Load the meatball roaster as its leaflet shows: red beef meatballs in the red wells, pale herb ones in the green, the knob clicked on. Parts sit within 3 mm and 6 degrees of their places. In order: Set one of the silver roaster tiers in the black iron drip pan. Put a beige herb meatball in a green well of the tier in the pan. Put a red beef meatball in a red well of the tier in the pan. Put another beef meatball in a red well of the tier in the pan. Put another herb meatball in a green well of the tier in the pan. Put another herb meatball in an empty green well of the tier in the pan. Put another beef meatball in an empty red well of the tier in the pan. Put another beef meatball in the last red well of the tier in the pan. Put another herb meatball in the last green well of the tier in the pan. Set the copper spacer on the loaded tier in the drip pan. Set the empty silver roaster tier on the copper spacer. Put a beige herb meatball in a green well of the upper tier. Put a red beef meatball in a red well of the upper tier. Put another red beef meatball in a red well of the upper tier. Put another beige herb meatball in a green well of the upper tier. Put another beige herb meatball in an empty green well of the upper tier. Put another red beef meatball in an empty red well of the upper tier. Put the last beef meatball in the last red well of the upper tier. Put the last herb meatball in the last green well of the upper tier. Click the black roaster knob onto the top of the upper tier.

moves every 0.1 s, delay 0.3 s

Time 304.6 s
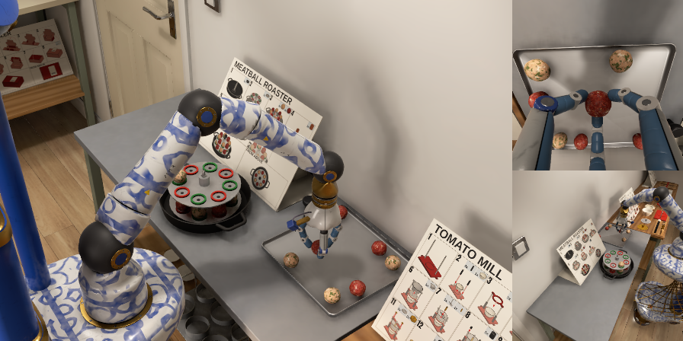C537 R540792551500600501496499600034t500475646i522513646m478512646e470686541

R459487536t500507498i490493496m509495497
R459487536499499500500t500506498i491495497m507496497
R459487536
R460487537
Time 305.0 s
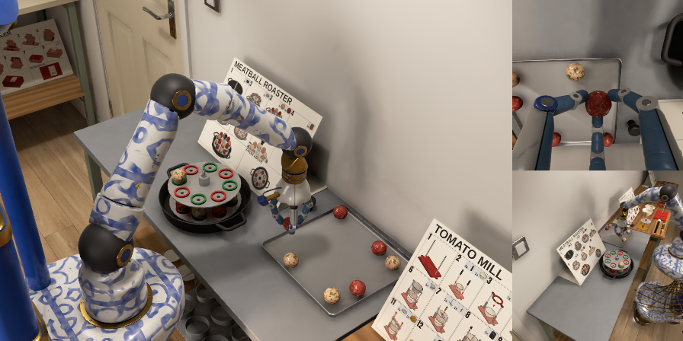C537 R520785568500600501495499600034t500476646i522513646m479512646e456679544

R460487537
R459487536e476497505
R459487536e477498506
R460487536e479499506
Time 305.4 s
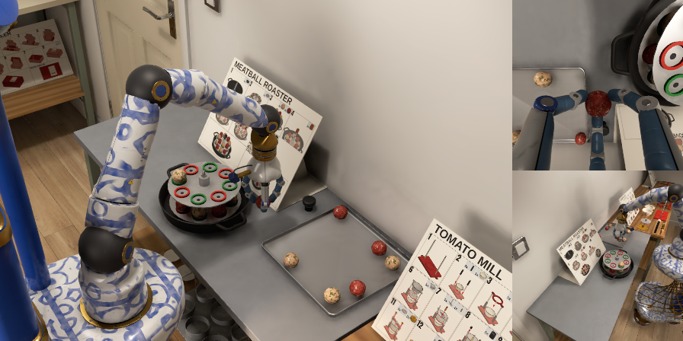C537 R503780583500600500494500600034t500475646i522513647m478512646e444675546

R460487536500499501500
R459487536
R459487537
R460489536500499500500
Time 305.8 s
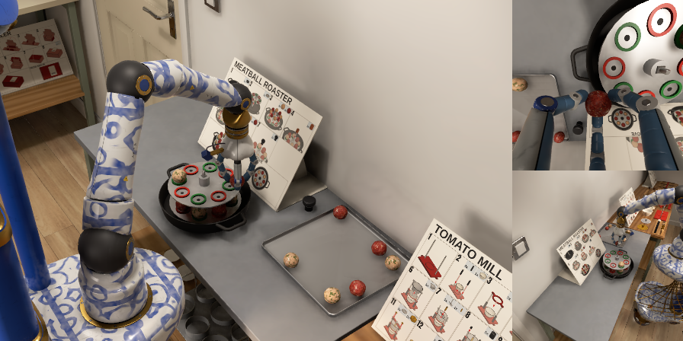C537 R487775597500600500494500600034t500476646i522513647m478512646e434674548

R463492533
R466495530
R471500526i491493496m509497497e487510512
R477505521
